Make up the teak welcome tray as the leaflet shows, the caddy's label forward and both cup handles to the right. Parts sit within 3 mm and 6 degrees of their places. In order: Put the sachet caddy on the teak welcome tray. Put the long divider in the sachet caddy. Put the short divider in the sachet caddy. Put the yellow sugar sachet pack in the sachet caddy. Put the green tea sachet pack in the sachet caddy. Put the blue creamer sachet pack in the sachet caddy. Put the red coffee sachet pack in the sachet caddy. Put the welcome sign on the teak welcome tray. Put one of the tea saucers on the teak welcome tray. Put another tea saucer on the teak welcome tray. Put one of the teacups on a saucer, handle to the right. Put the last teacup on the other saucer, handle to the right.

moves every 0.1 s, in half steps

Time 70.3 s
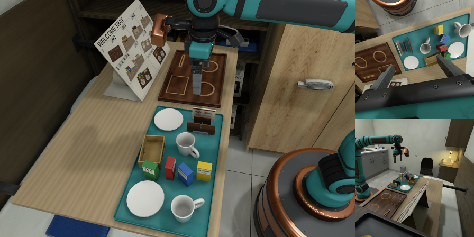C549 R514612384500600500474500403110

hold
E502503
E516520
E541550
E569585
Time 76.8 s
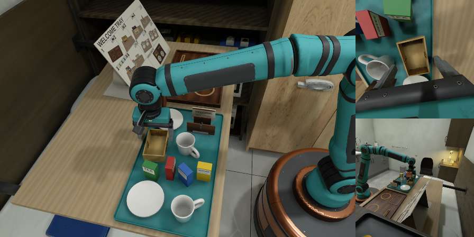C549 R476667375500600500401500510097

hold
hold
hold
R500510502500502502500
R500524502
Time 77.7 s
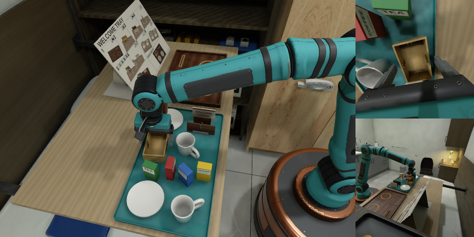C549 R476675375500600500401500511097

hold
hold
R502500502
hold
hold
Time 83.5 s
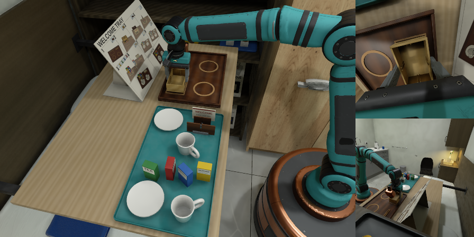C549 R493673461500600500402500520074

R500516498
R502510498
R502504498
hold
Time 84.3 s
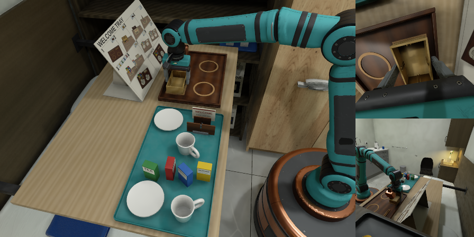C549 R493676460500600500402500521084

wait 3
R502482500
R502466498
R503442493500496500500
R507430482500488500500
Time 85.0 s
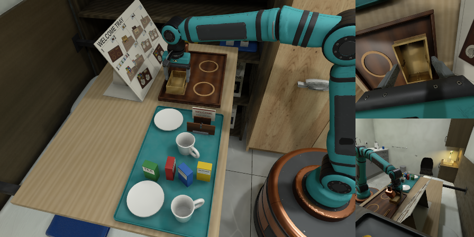C549 R493673460500600500402500520084

R517432452500470500500
R528442420500450500500
R535458394500434500500
R540470381500424500460
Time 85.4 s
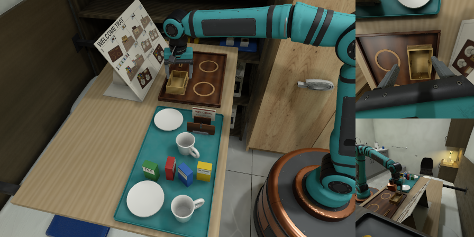C549 R497663450500600500400500497084

R542480377500422500460
R541484377500420500460
R542484377500420500469
R543486377498420499500
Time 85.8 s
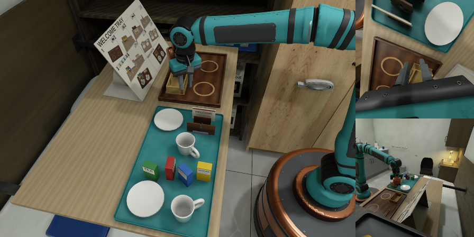C549 R503660430500600501411500454024

R544486376498420499500
R542488377498420499500
R543488376499420502500
R543494378499422501500
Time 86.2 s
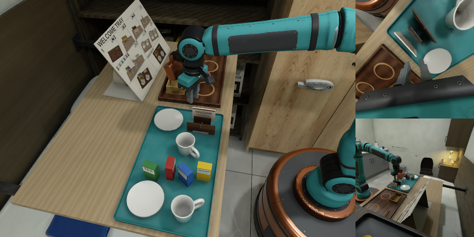C549 R510658410500600501441501420024

R540504386498428501500
R535518401498436501500
R524530430499454498500
R516536461
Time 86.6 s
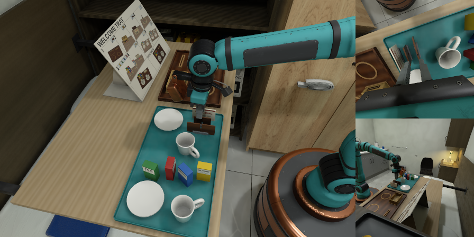C549 R515660394500600501474501403024

R506530484498490501500
R503520495
hold
hold
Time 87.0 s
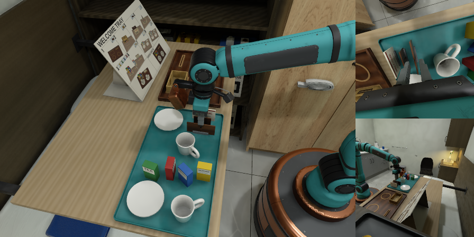C549 R516665391500600500479500402024

R502500500500500500500
hold
hold
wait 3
R503498503
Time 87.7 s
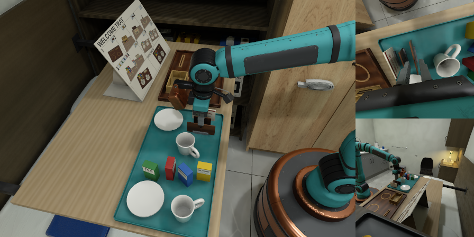C549 R516665391500600500479500402024

hold
hold
hold
hold
R502510500
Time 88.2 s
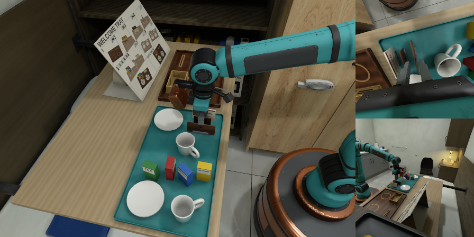C549 R516665392500600500479500402024

R500524502
R500540502
R500546502
R502540500
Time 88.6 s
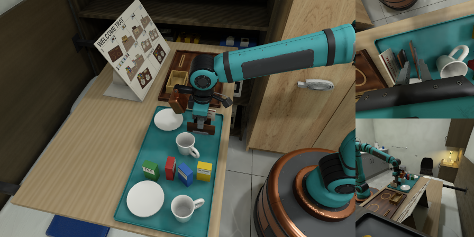C549 R516670392500600500479500402024

R502530500
hold
hold
hold
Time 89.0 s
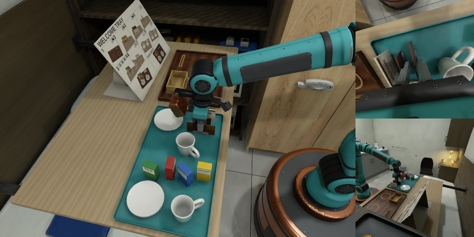C549 R516675392500600500479500402024

hold
R502498500500500500476
hold
hold
hold
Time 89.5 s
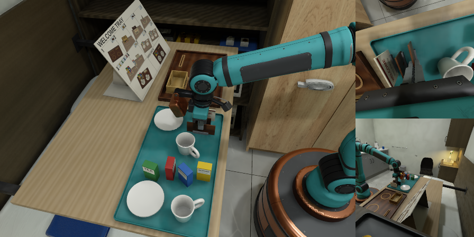C549 R516675392500600500479500402003

R502496502
R502482502
R502464502
R499438504500504500500
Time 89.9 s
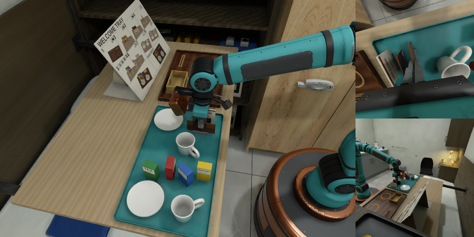C549 R516673392500600500479500402003

R490420512500510500500
R469416538500528500500
R445422564500548500500
R427444589500566500500
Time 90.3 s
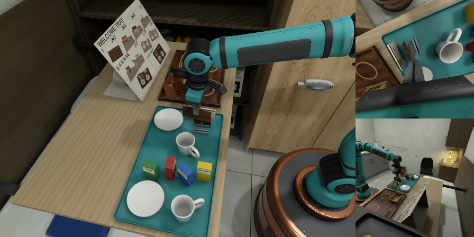C549 R510659399500600500462500408003

R419466601500574500500
R425482608500578500500
R432488612502580499500
R445492618503580500500
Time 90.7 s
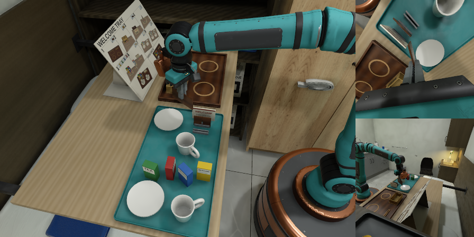C549 R498656416500600499426500433003

R458492623501580501500
R470492625502580501500
R482492628502580501500
R493494632500580500500
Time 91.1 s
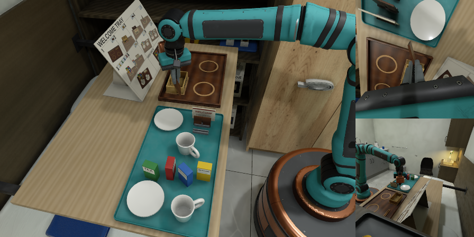C549 R493655437500600500404500472003

R501496634500580500500
R508508627500574500500
R509520614502566500500
R508534578502546500500
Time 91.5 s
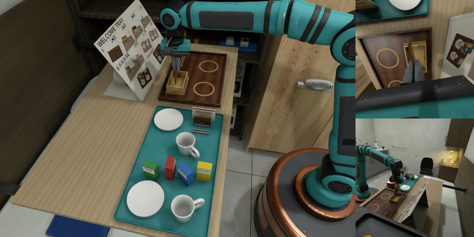C549 R493657457499600499401499513003

R506538544502526500500
R504528515
hold
hold
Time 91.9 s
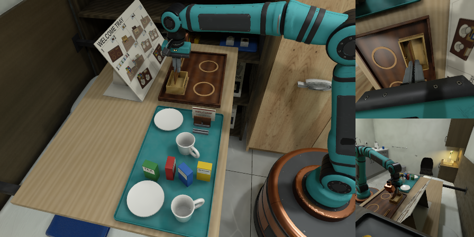C549 R494661461499600500402499520003

hold
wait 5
R499496496
hold
hold
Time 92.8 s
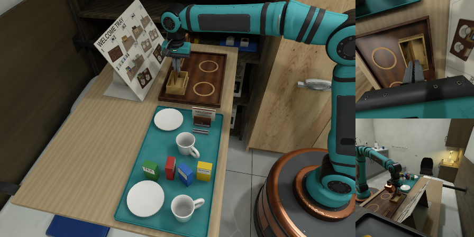C549 R494661460499600500402499520003

R502498498
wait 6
R502502500496500501500
R500506500494500501500
R500510500494500501500
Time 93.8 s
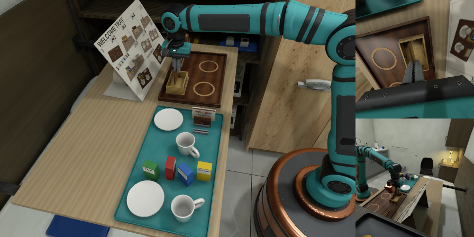C549 R494662460499600498402500520003

R500510498
R502506500
R502502500
R502500500502502500500
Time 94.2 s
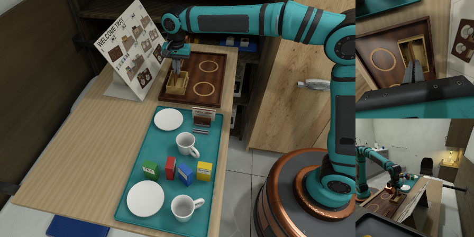C549 R493664461499600497402500520003

R502502498506500499500
R501504496506500499500
R501506496
hold
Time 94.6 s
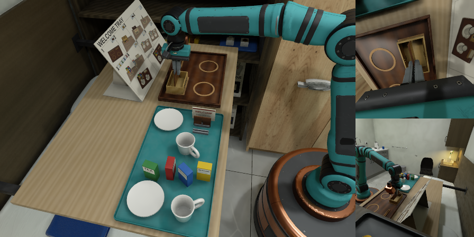C549 R493665460500600500402500520003

R502504498
hold
hold
R500500498
R500496498
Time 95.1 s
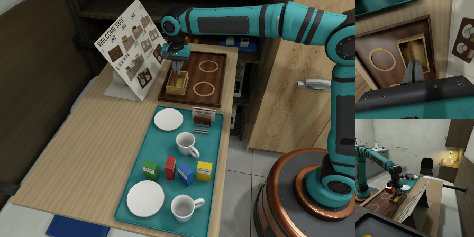C549 R493665460500600500402500520003

hold
R502494498500500500500
hold
hold
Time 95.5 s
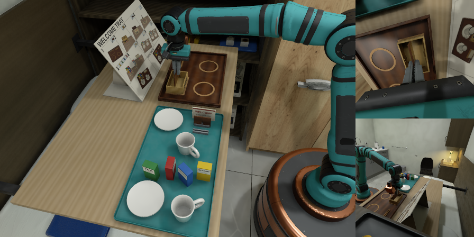C549 R493664460500600500402500520003

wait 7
R502500498
hold
R500502500
R500504500
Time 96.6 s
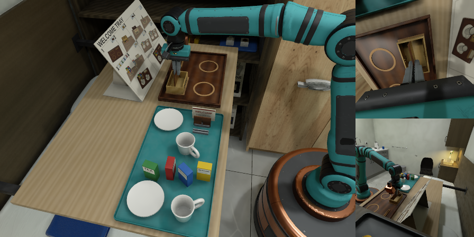C549 R493665460500600500402500520003

hold
hold
R502498498
R502494498
hold
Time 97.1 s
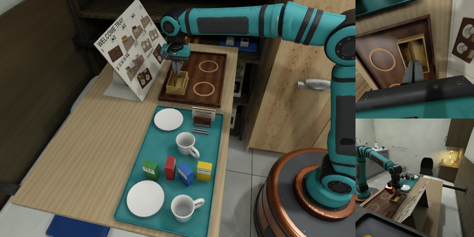C549 R493665460500600500402500520003

hold
hold
hold
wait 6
R502500500
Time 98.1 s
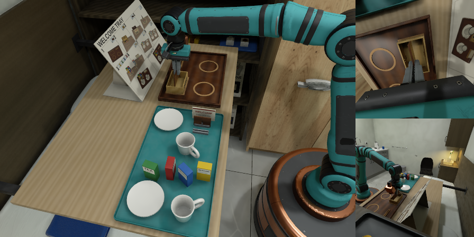C549 R493664460500600500402500520003

R502502500
R502504498
R500504498
hold
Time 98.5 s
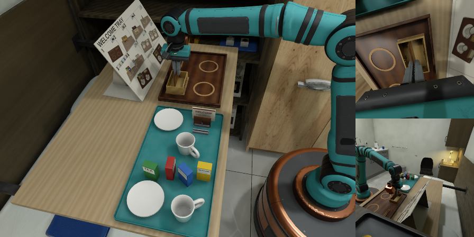C549 R493665460500600500402500520003

hold
R502498498
R502494498
hold
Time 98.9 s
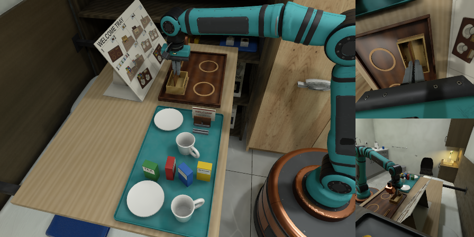C549 R493665460500600500402500520003

hold
hold
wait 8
R502500498
R502502498
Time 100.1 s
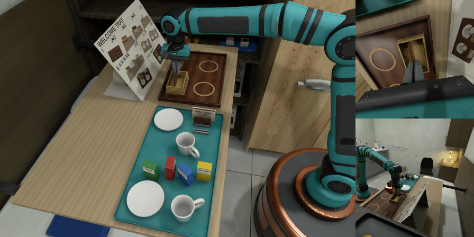C549 R493664460500600500402500520003

R502504498
hold
hold
R500498500
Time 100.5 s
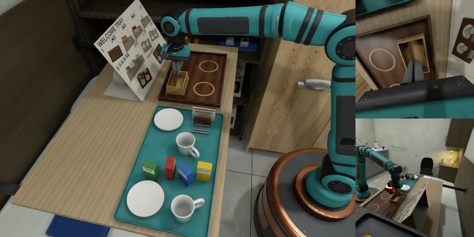C549 R493665460500600501402500520003

R500494500
hold
hold
hold
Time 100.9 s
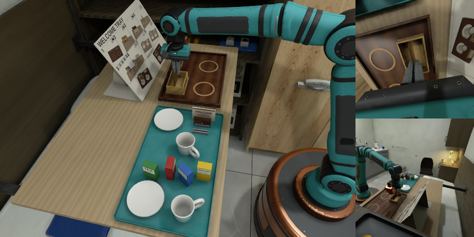C549 R493664460500600500402500520003

hold
R502496498
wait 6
R502498498
R502500498
R502502498
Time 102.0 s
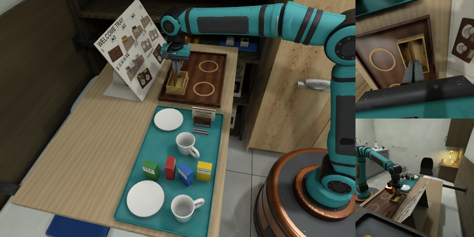C549 R493664460500600500402500520003

R502504498
hold
hold
hold
hold
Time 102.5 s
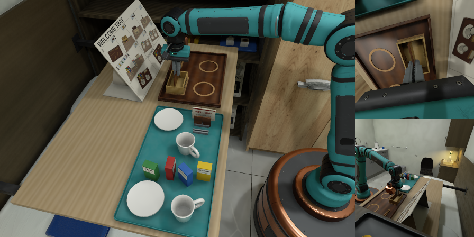C549 R493665460500600500402500520003

R502508500
R502520500
R502532500
R502534498
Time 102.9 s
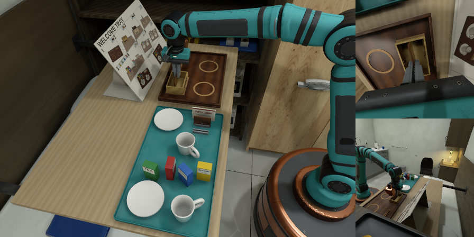C549 R493669460500600500402500520003

R502530498
R502520498
R502510498
R502504498
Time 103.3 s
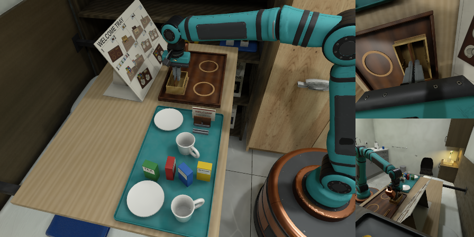C549 R493673460500600500402500520003

hold
hold
R502498498500500500512
hold
hold
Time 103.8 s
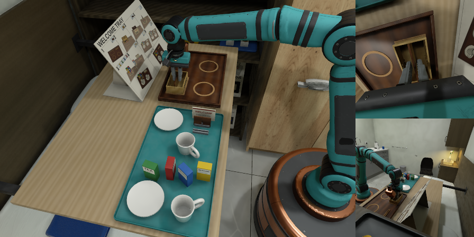C549 R493673460500600500402500520015

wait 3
R502482500
R502466498
R503444493500496500500
R507430482500488500500
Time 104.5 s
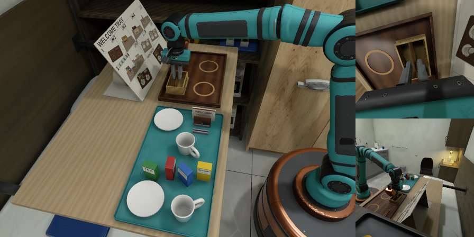C549 R493669460500600500402500520015

R514434458502468500500
R526446430502450500503
R532464409500434500500
R538476400500426500500
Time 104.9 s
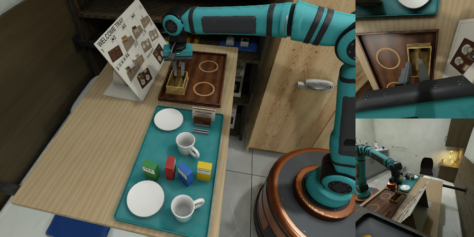C549 R496660453500600500400500502018

R538486395500422500500
R539490395500420500500
R538490394500420500500
R538492395498420499500
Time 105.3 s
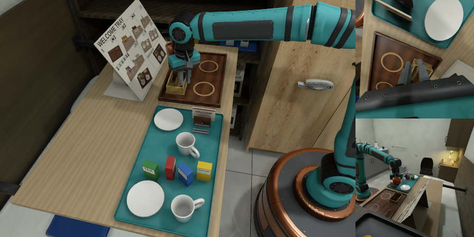C549 R502658434500600501411500454018

R539492396498420499500
R538494393498422499500
R539496394499422502500
R538500397499422501500
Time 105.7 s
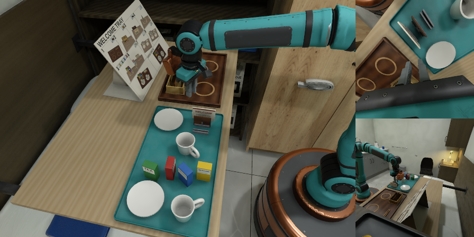C549 R508657417500600500440501420018

R537510403498426501500
R533522414500434500500
R523532439500454500500
R514538466
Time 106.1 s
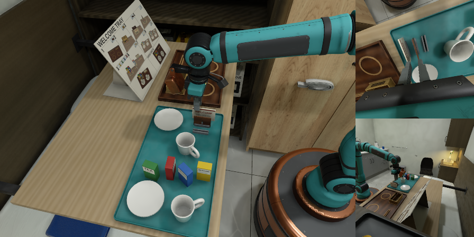C549 R513660403500600501474501403018

R505530486498490501500
R503520495
hold
hold
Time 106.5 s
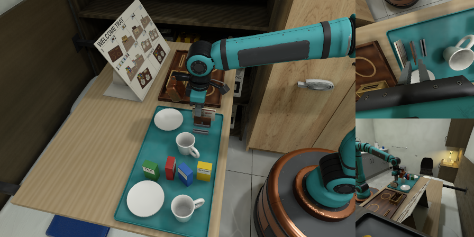C549 R514665401500600500479500402018

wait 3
R502498502
R503498503
hold
hold
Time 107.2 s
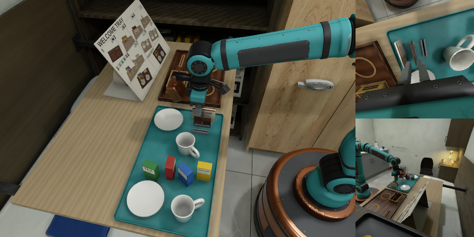C549 R514665401500600500479500402018

hold
hold
R500510500
R500524500
R500540500
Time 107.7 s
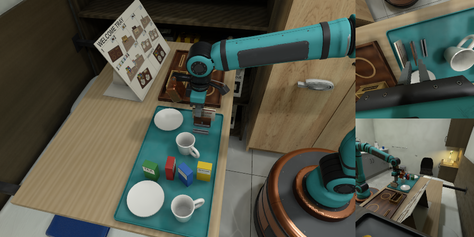C549 R514666402500600500479500402018

R500546500
R500540500
R502530500
R502516500
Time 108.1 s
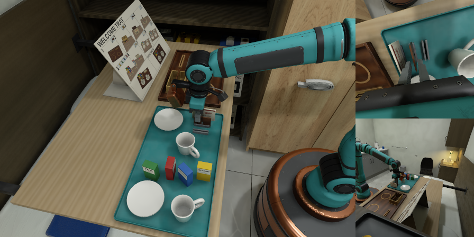C549 R514674402500600500479500402018

R502506500500500500500
hold
hold
hold
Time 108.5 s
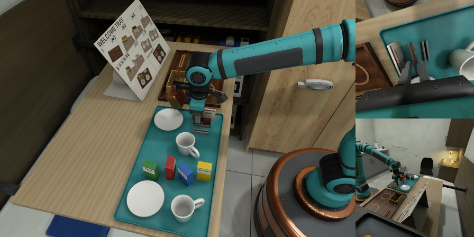C549 R514675402500600500479500402018

R502498500500500500482
hold
hold
hold
R502494500
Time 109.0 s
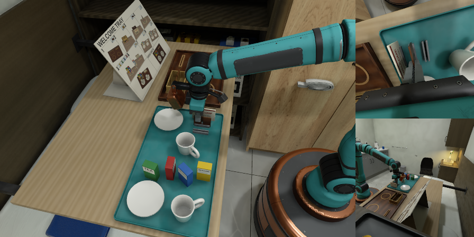C549 R514675402500600500479500402003

R502482500
R502464502
R500440502
R498418509
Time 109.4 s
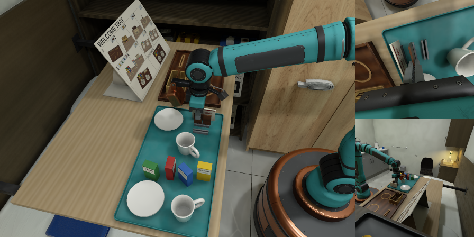C549 R514670402500600500479500402003

R491400526
R482388549
R468398581
R460416605
